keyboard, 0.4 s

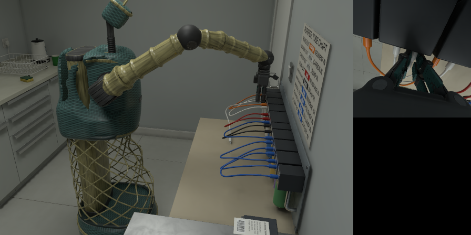R 474 641 1669, -1 100 -1, -19 -1 -98, 13. Base. Camera 1688, 0 41 91, 100 0 0

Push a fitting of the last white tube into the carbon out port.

> x13
